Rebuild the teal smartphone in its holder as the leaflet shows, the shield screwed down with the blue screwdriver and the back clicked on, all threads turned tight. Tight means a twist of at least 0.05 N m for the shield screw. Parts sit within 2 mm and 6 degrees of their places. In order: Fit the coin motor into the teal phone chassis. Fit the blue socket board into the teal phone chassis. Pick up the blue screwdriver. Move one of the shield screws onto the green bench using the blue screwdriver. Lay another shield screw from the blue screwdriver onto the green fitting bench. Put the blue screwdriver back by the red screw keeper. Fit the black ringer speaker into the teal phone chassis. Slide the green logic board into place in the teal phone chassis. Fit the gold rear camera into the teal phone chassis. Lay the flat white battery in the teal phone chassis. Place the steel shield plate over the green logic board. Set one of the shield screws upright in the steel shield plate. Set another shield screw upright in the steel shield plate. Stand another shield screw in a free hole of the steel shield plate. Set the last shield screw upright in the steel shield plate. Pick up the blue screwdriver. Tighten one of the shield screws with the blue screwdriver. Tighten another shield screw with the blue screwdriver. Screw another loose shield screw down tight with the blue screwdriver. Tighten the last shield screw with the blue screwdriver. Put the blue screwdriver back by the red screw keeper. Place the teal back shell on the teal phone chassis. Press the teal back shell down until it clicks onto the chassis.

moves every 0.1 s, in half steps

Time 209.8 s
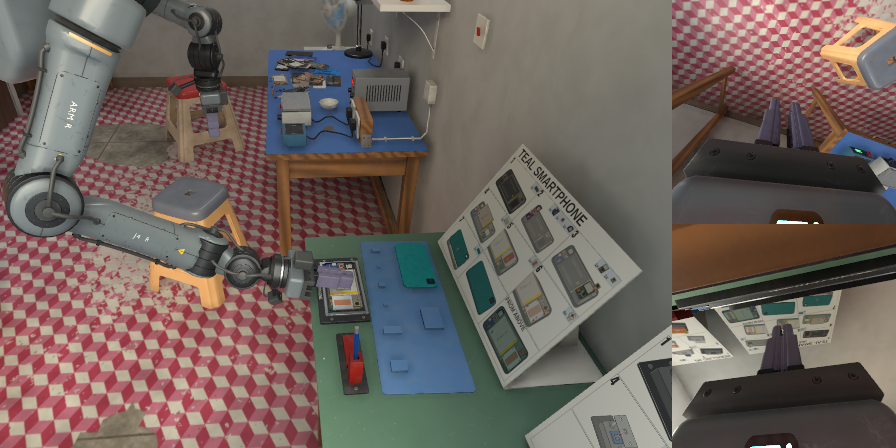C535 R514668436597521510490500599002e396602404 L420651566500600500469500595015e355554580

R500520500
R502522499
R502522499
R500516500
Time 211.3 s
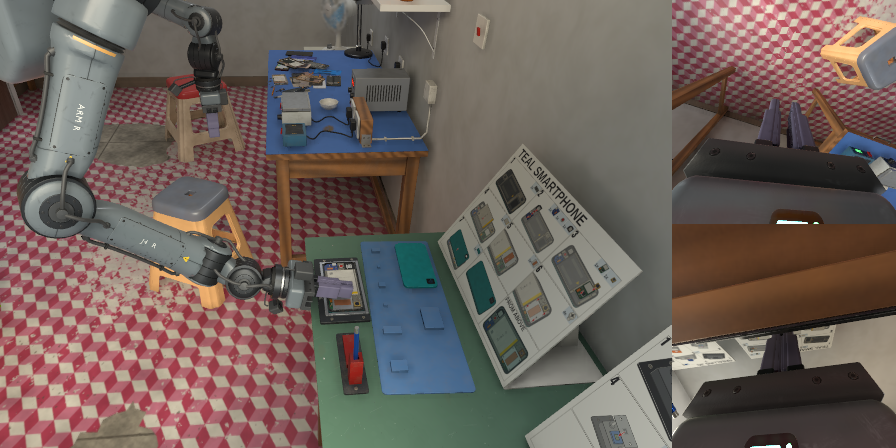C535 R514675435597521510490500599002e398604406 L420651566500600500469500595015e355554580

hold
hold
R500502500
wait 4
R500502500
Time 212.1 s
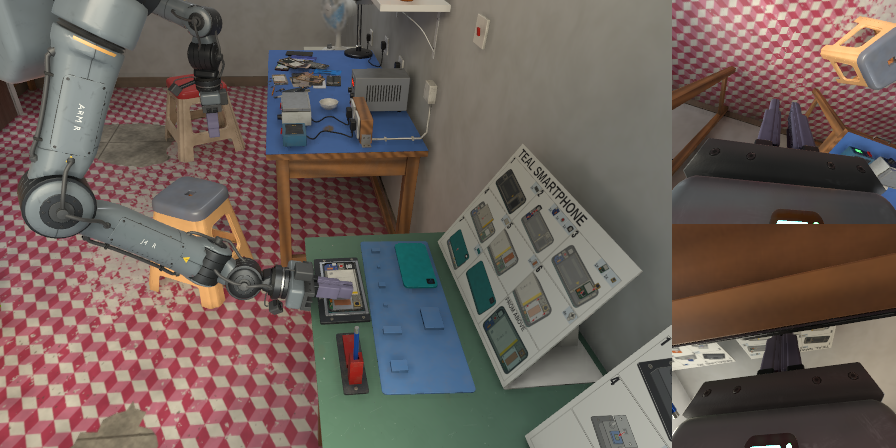C535 R514675435597521510490500599002e398604406 L420651566500600500469500595015e355554580

hold
hold
hold
R500502500
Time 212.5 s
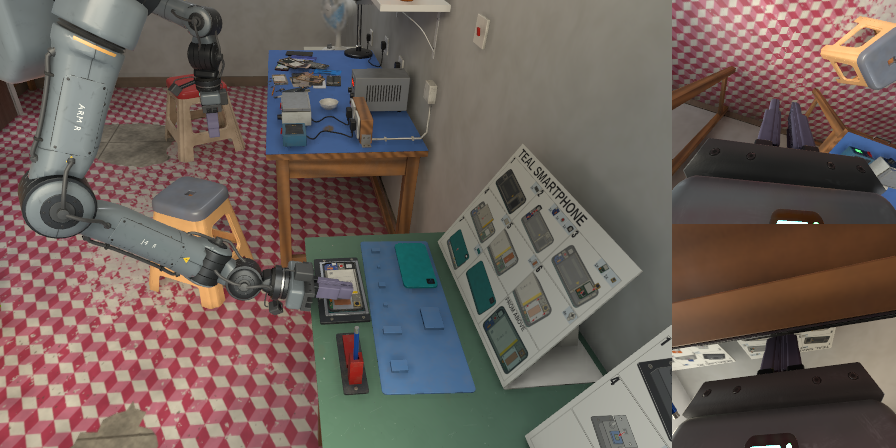C535 R514675435597521510490500599003e399604407 L420651566500600500469500595015e355554580

hold
hold
hold
hold
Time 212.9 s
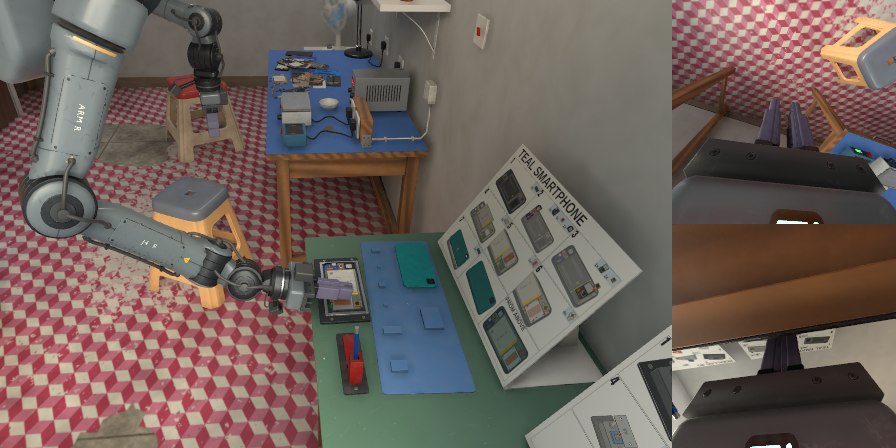C535 R514675435597521510490500599002e399604407 L420651566500600500469500595015e355554580

R500500500
hold
hold
hold
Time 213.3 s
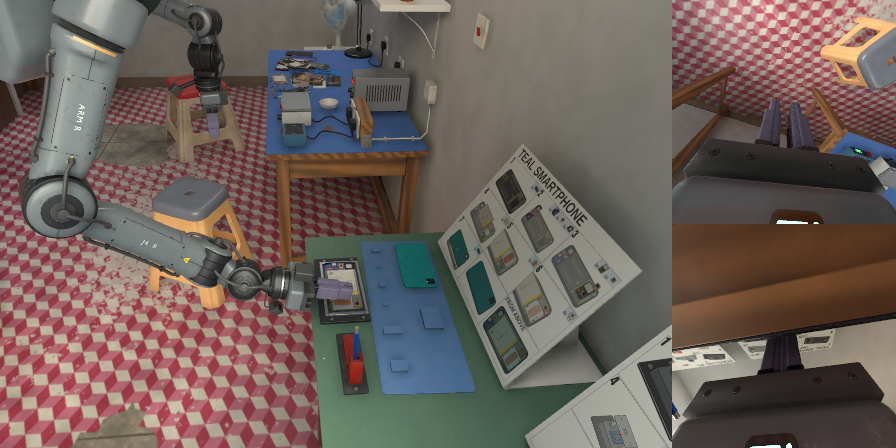C535 R514675435597521510490500599002e399604407 L420651566500600500469500595015e355554580

R498498501
R496498499
R496498499
R496496499
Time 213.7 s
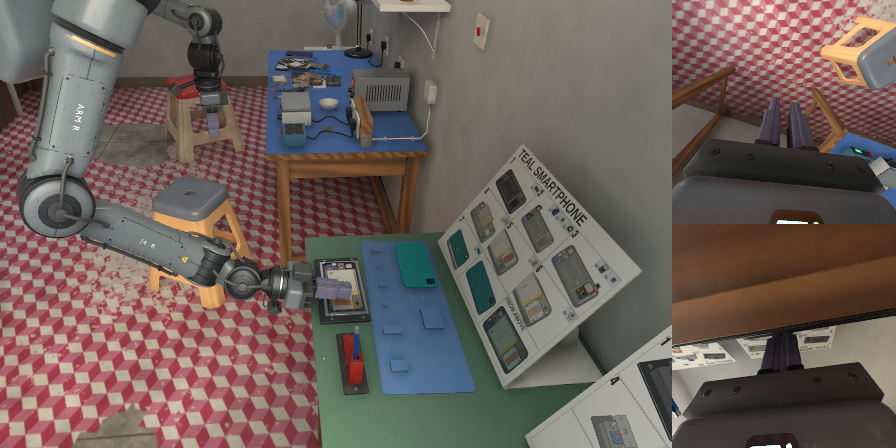C535 R514675435597521510490500599002e398604406 L420651566500600500469500595015e355554580

hold
hold
hold
R500482500
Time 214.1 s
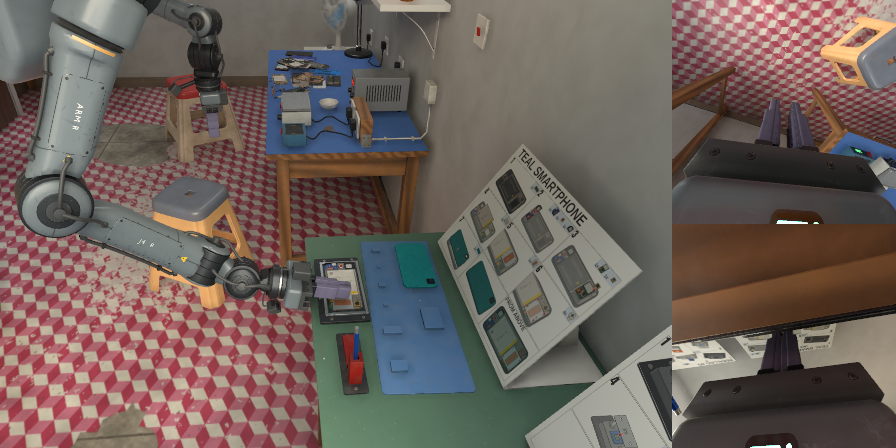C535 R513674435597521510490500599002e398604406 L420651566500600500469500595015e355554580

R500464500499500503500
R504466499499500509500
R507476502500500517500
R511486502498500524500
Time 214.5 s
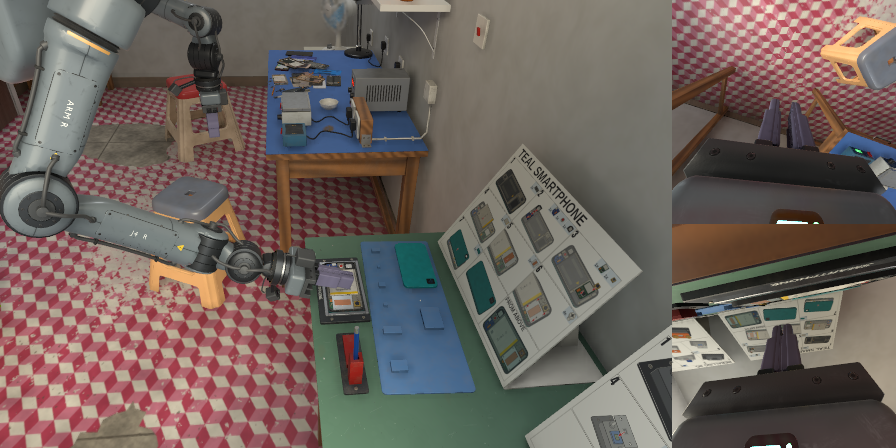C535 R514668435595531510490500600002e395601402 L420651566500600500469500595015e355554580

R513494502496500531500
R513496502497500535500
R511496502497500535500
R513500500496500533500
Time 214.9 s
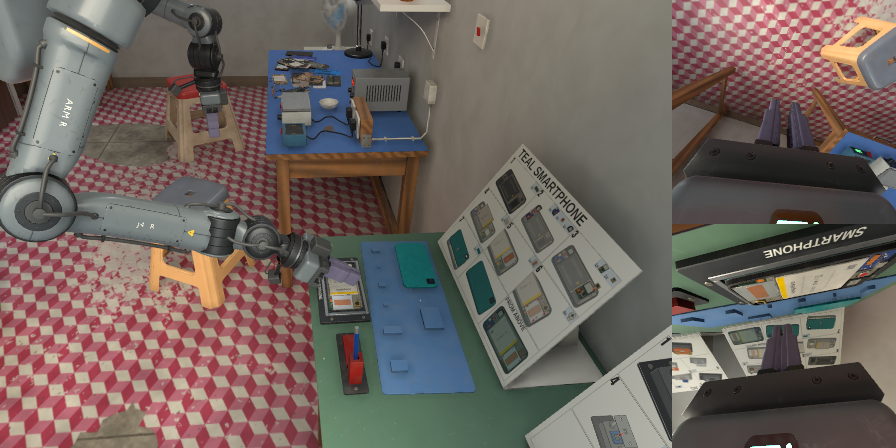C535 R517667436584554508490500600002e397599397 L420651566500600500469500595015e355554580

R515504499497500535500
R527512499495498535500
R539518497495498535500
R546524493497500535500
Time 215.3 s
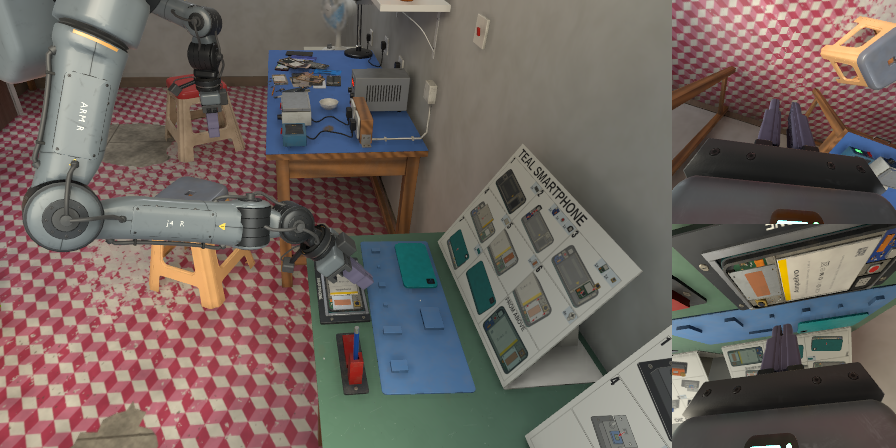C535 R524670435566574507489500599002e408601393 L420651566500600500469500595015e354554580

R546528493496500533500
R540526493495500529500
R530520496498500524500
R515512499499500515500
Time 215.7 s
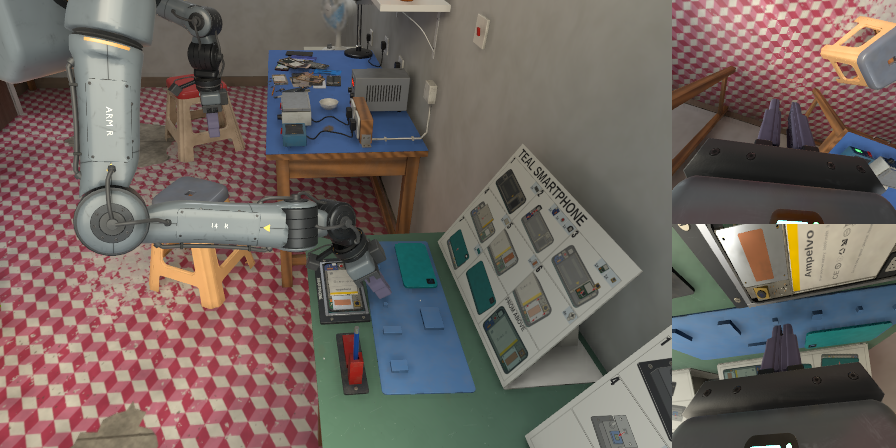C535 R532675434551586505490500599002e423605397 L420651566500600500469500595015e355554580

hold
hold
R500500500
hold
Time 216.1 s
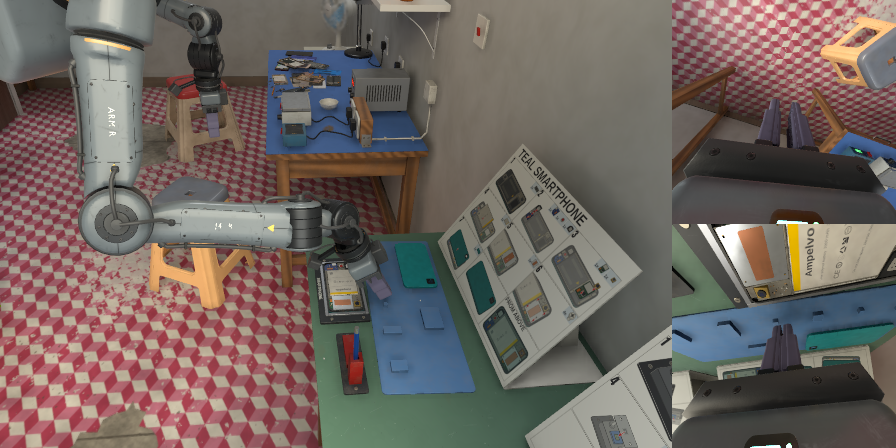C535 R532675434549587505490500599002e424606398 L420651566500600500469500595015e355554580

hold
R480500496498500520520
R457498491497500539500
R449494488495502546500
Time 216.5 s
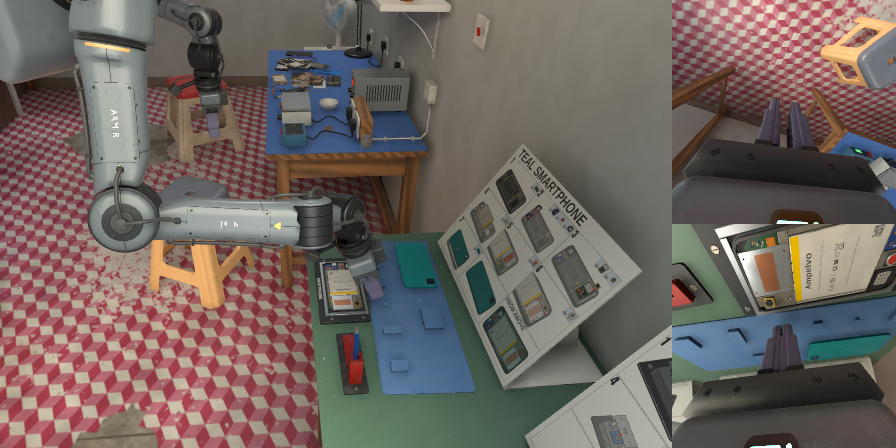C535 R526675432533595503490500599009e425608403 L420651566500600500469500595015e355554580

R448494484493502549500
R451494485495500546500
R455494492497500539500e551514662
R470498498498498526500e529502602
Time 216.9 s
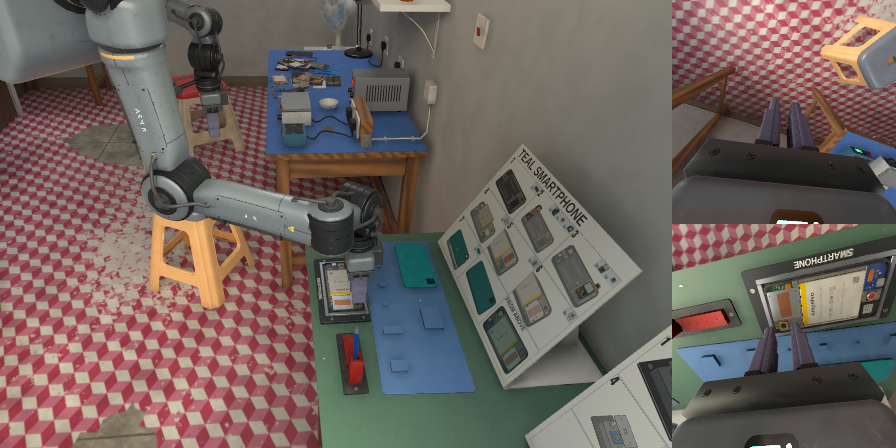C535 R516673430503600501490499600022e435614434 L420651566500600500469500595015e355554580

R484502501e510498537
Re503500503
hold
hold
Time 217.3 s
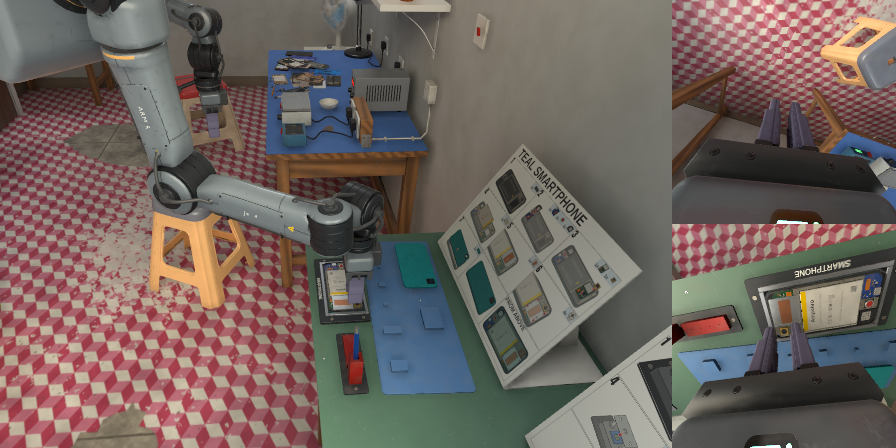C535 R515673430500600500490500599022e436614439 L420651566500600500469500595015e355554580

R501512504498500501497
R501522502498500501497e488502466
R500518500e488502479
R499506503502500499497e494500496
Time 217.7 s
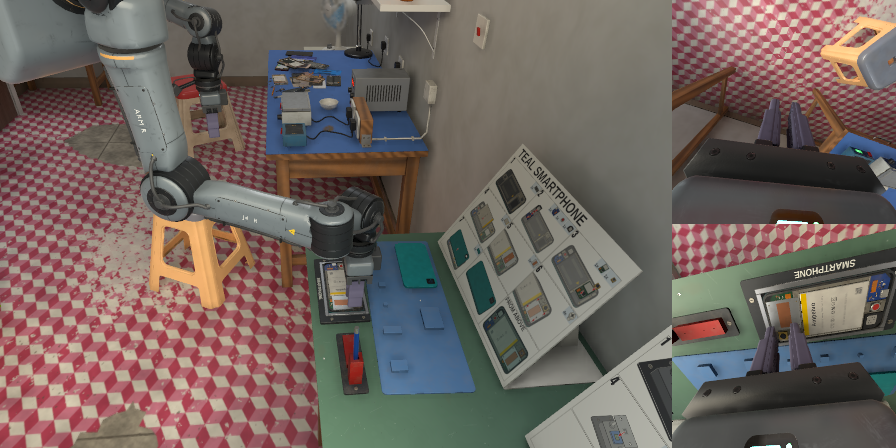C535 R515677430500600500489500599016e435614434 L420651565500600500469500595015e355554580

R501500502e498500501
R502500499500500500497
R499504498
R500508500500500500497
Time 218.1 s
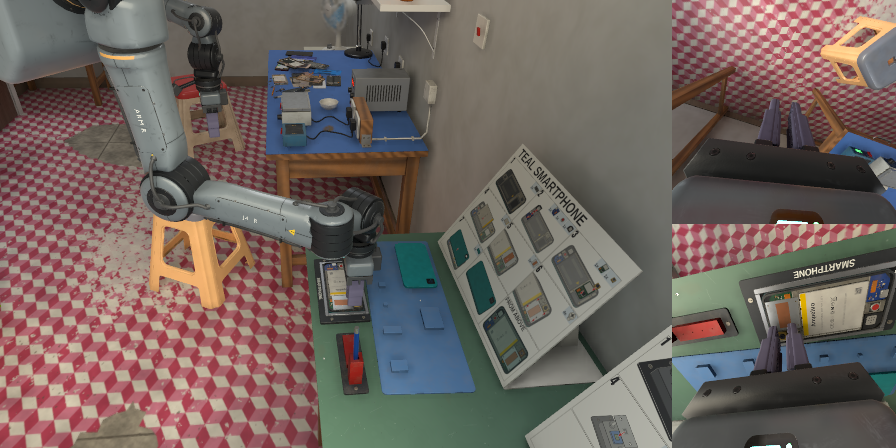C535 R515677430500600500489500599010e435614434 L420651566500600500469500595015e355554580

R499508498
R499504498500500500497
R500502500
R501502497500500500497
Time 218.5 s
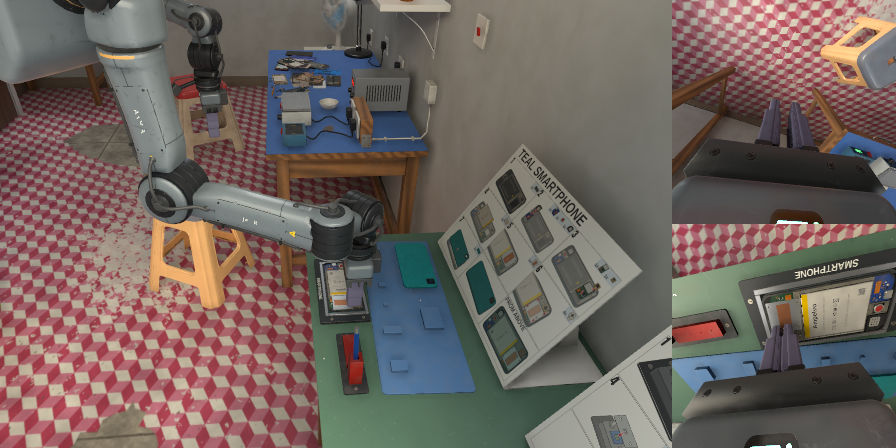C535 R515678430500600500489500599000e434614432 L420651566500600500469500595015e355554580

R501502496
hold
R499502498
hold
hold
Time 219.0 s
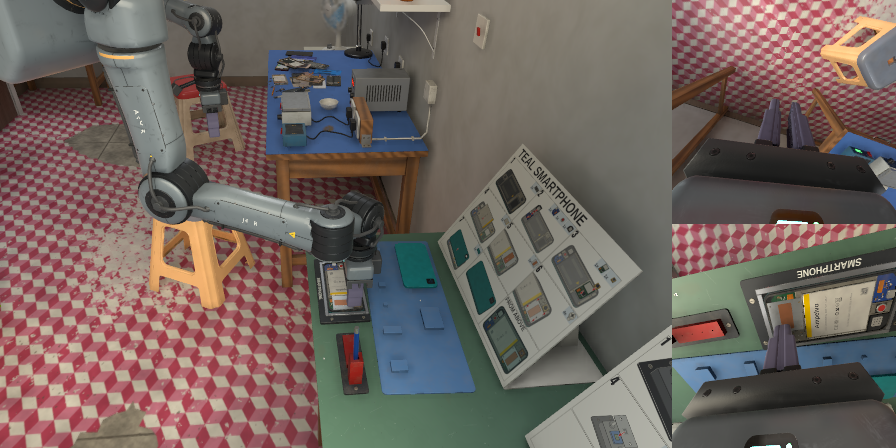C535 R516678429500600500489500599000e435614432 L420651566500600500469500595015e355554580

R508486499499500498513
R522472501501500496500
R555476507502500487500
R583490508502500476500
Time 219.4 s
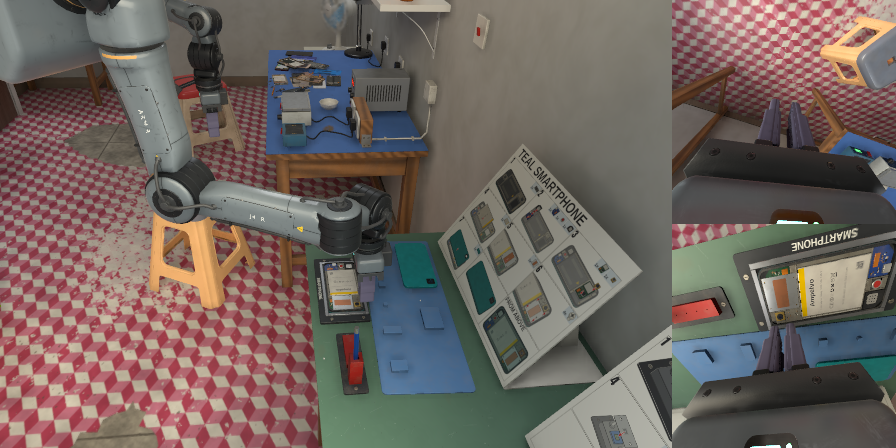C535 R524674431507600501489500599013e437614432 L420651566500600500469500595015e355554580

R596496503503500472500
R602498507503500472500
R606498512504500469500
R605498511504500469500
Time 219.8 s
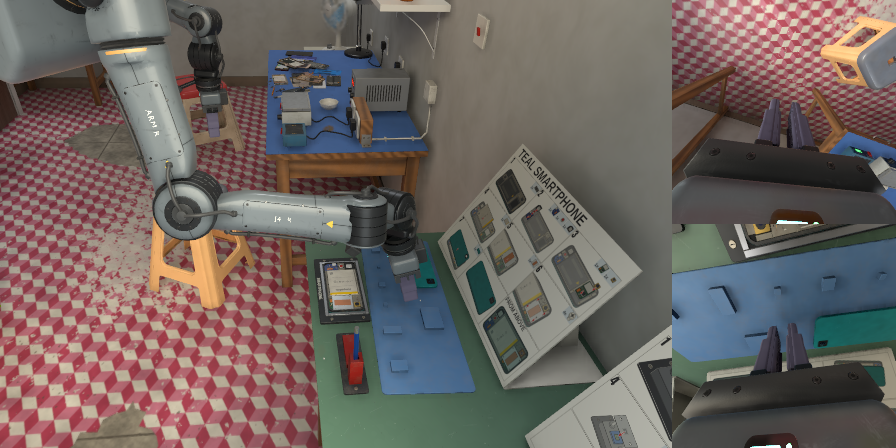C535 R547674432529596503490500599013e446610414 L420651566500600500469500595015e354554580

R602498507505500471500
R597498507503500472500
R581500508502500474500
R561506506504500480500
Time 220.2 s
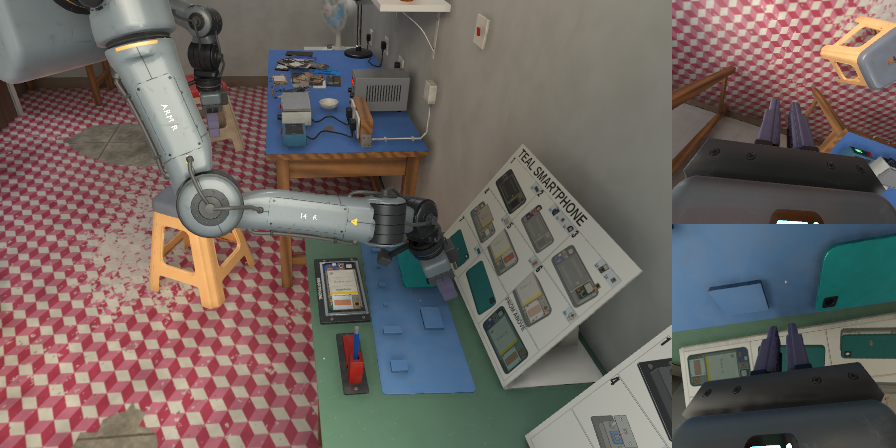C535 R566674434546588505490500599013e456606409 L420651566500600500469500595015e354554580

R537516502502500489500
R517522500
R504516501499500498500
hold
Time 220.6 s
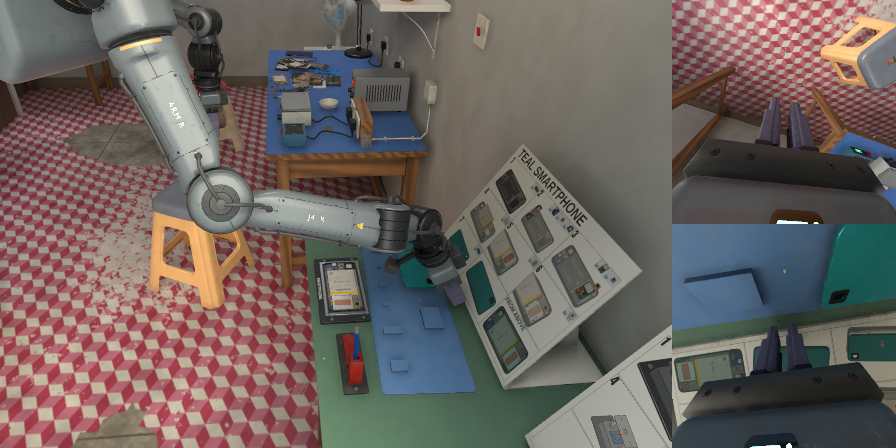C535 R570677434550587505490500599013e459604410 L420651566500600500469500595015e355554580

hold
hold
R485498501499500511497
R468494505498500524500
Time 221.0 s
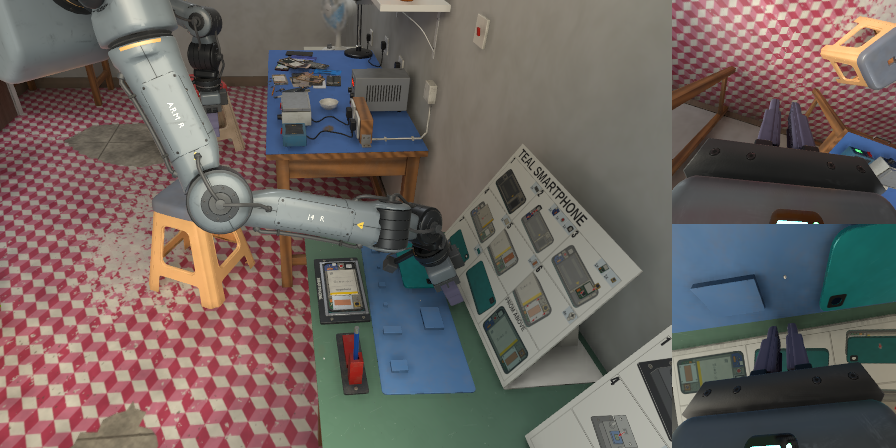C535 R567677434545589505490500599013e459605410 L420651566500600500469500595015e355554580

R449498507495500546500
R437504507492500564500
R446502508493500555500
R460504507495500535500
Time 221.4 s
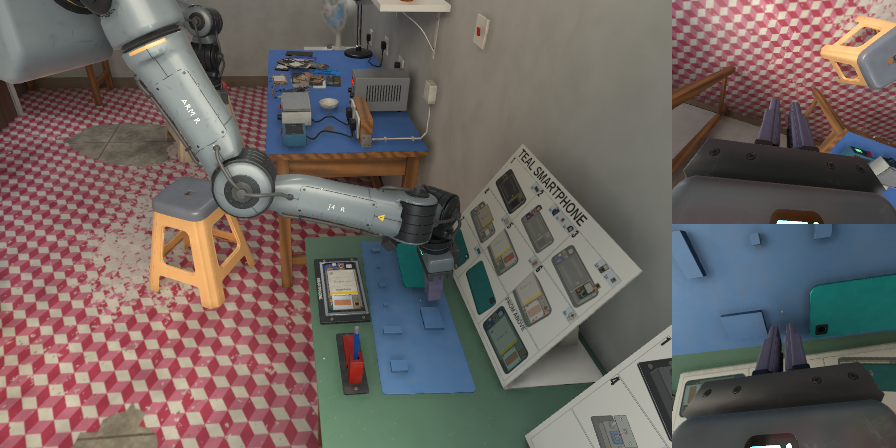C535 R556677436509600501490500599010e468603421 L421651566500600500469500595015e355554580

R475516502498500518500
R492520501500500506500
R500512500501500502503
hold
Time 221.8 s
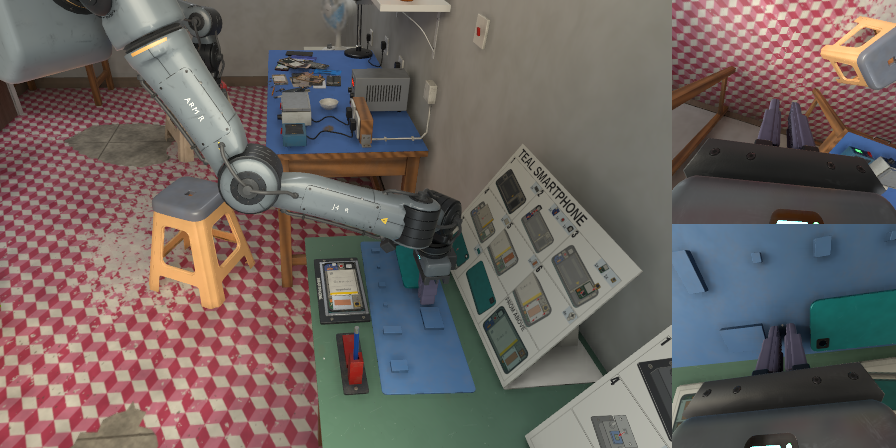C535 R554681436503600500490500599010e470602423 L420651566500600500469500595015e355554580

R500500500
hold
R500500500500500500497
hold
R500500500500500500497
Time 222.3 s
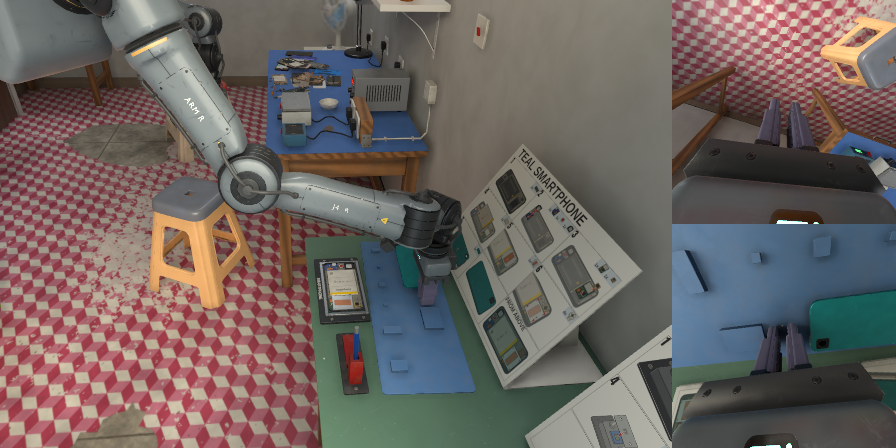C535 R554681436503600500490500599010e470602423 L420651566500600500469500595015e355554580

R500500500500500500497
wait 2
R500502500
hold
R501502497500500500503
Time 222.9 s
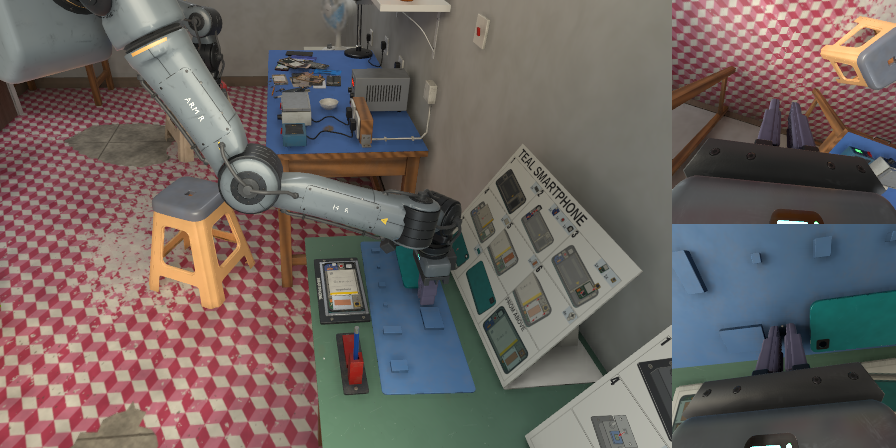C535 R554681436503600501490500599010e470602423 L420651566500600500469500595015e355554580

hold
R500500500
hold
R500500500500500500497
R500500500
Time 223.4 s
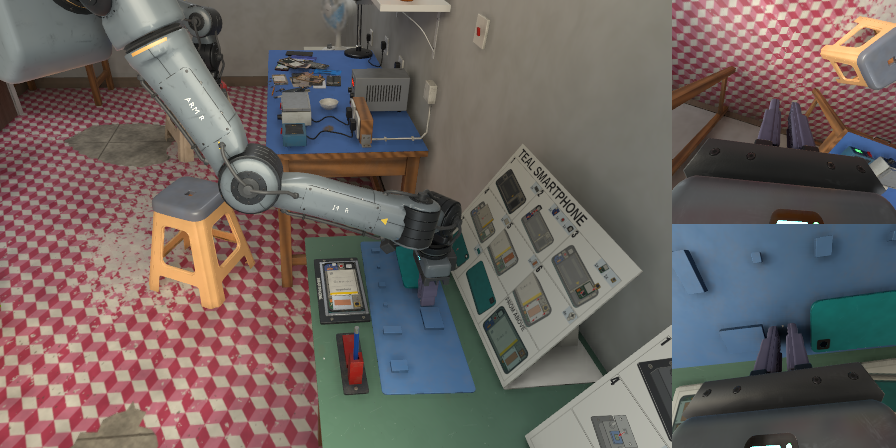C535 R554681436503600501490500599013e470602423 L420651566500600500469500595015e355554580

hold
hold
hold
hold
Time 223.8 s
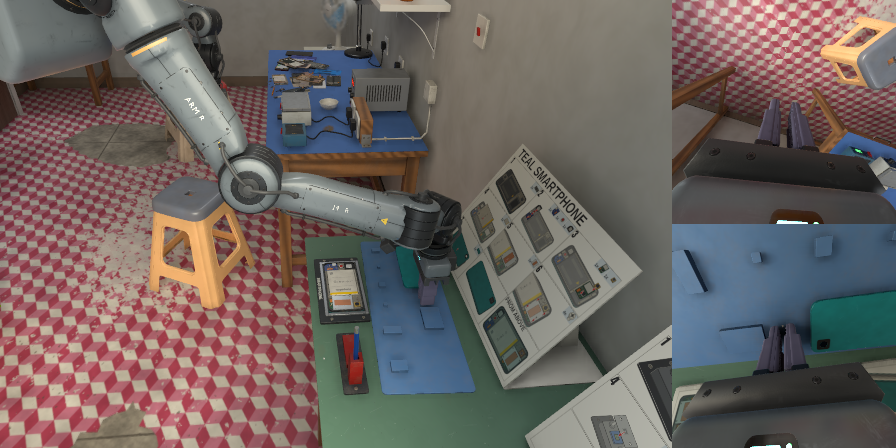C535 R554681436503600500490500599009e470602423 L420651566500600500469500595015e355554580

R500500500500500500497
hold
R500500500500500500497
hold
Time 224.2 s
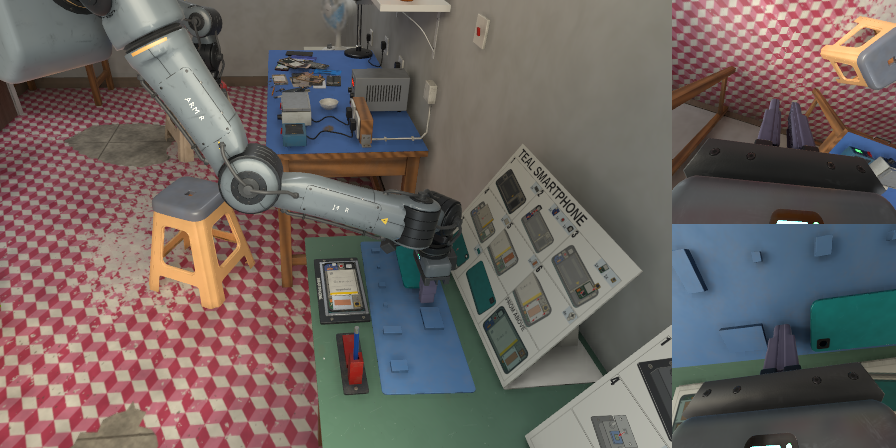C535 R554681436504600500490500599000e470602423 L420651566500600500469500595015e355554580

hold
hold
R500492500
R502484499
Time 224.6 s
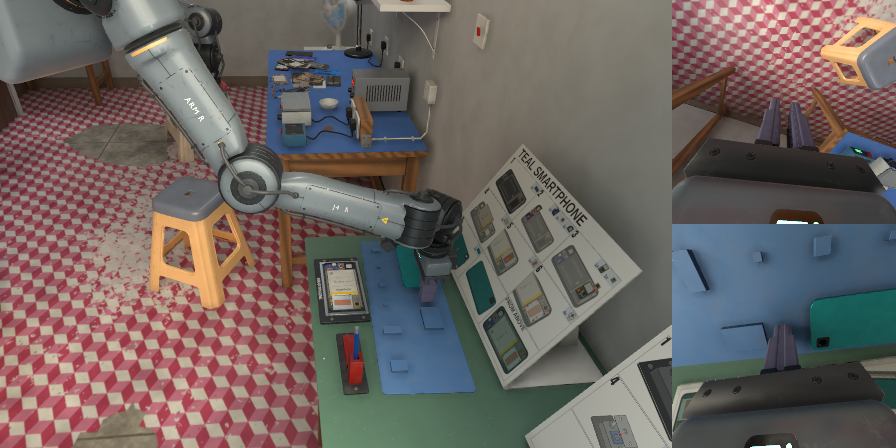C535 R554680436503600501490500599000e470602423 L420651566500600500469500595015e355554580

R511482501
R515488501
R511494501
R503498501
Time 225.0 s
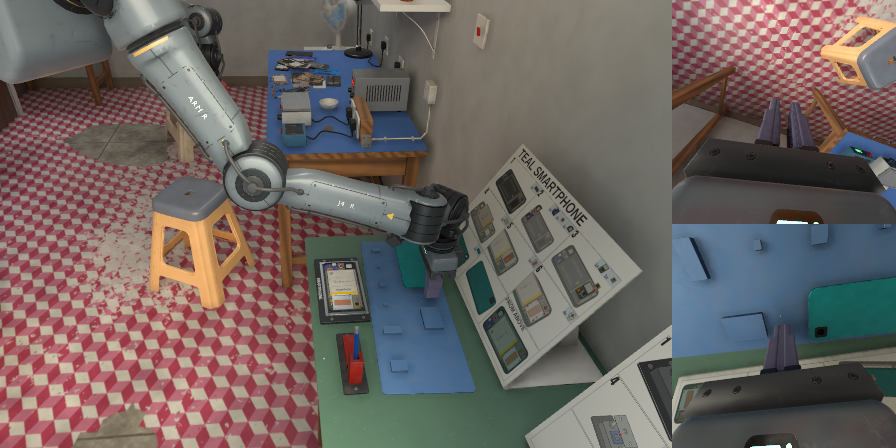C535 R556677436503600500490500599000e472601423 L420651566500600500469500595015e355554580

hold
hold
hold
R520500495502500480513
R542500492503500459500
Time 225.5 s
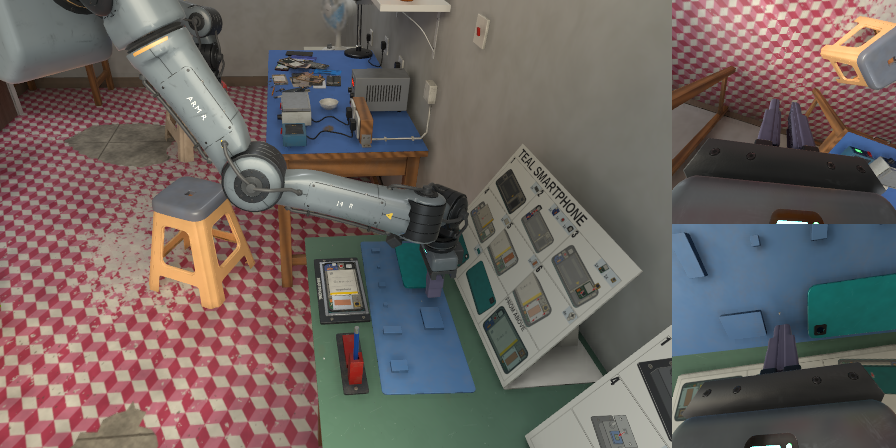C535 R558677436510600501490500599000e470602422 L420651566500600500469500595015e355554580

R549500489505500446500
R554496492507500440500
R542498494506500456500
R526502495504500475500
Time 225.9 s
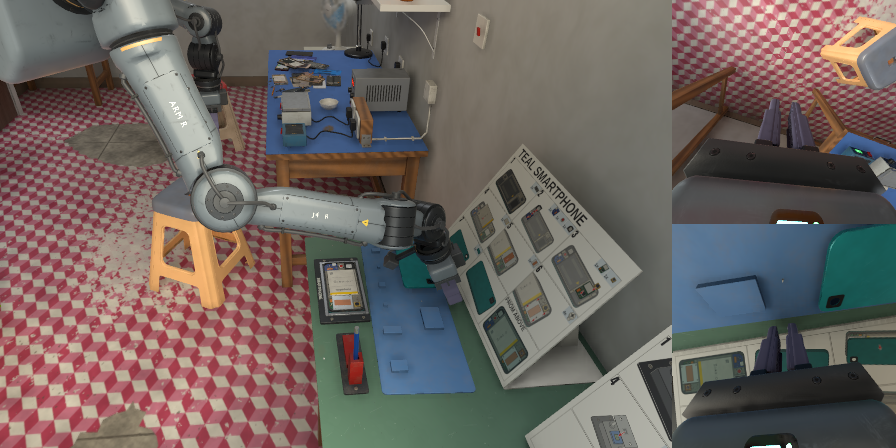C535 R568677434545589504490500600013e461604410 L420651565500600500469500595015e355554580

R514502497502500487500
R504502499
hold
hold
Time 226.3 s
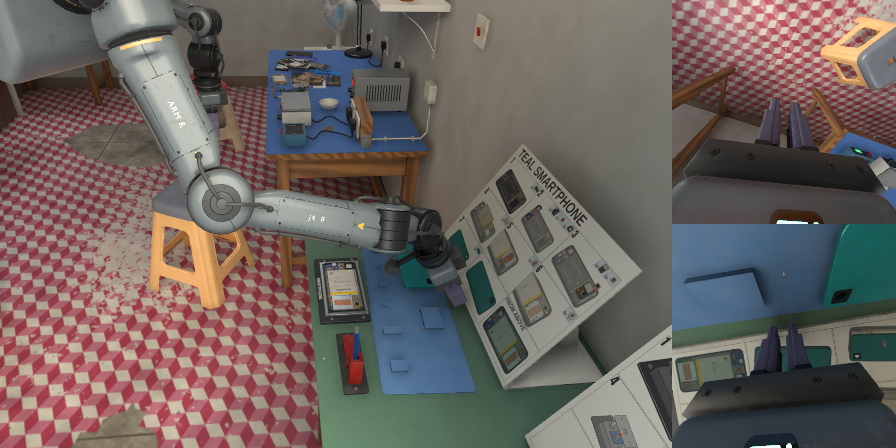C535 R570677434550586505490500600013e460604409 L420651566500600500469500595015e355554580

hold
hold
R494498500492484503509
R485496501483466506500
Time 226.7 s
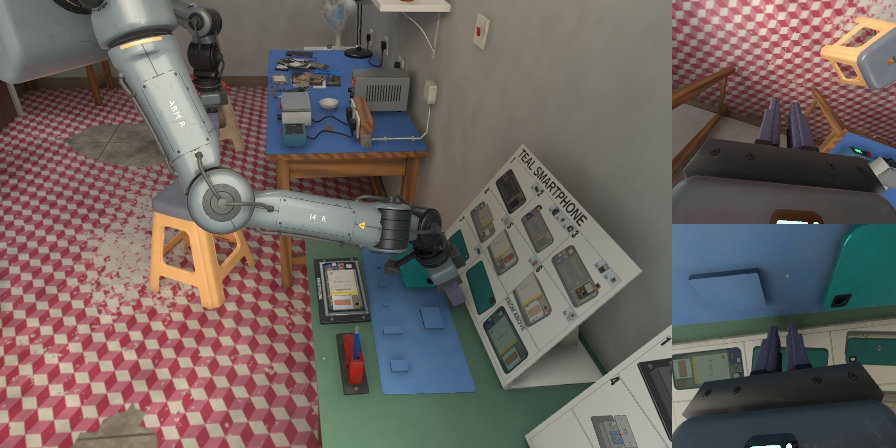C535 R569677434548587506481504598013e460604408 L420651566500600500469500595015e355554580

R481496500473446507500
R478500503463430510500
R475502502462422511500
R473502501463420510500
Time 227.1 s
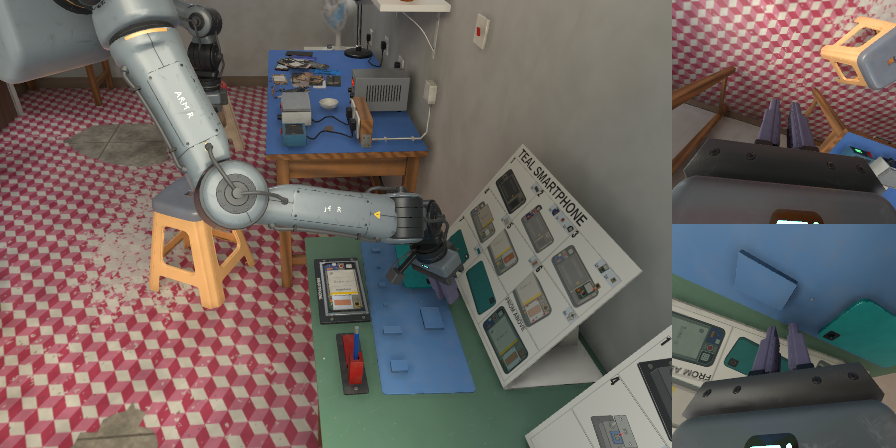C535 R564677434539592505434525571022e466598401 L420651566500600500469500595015e354554580

R471502501466420512500
R472502503468418513500
R472500503470416512500
R471500501473416513500
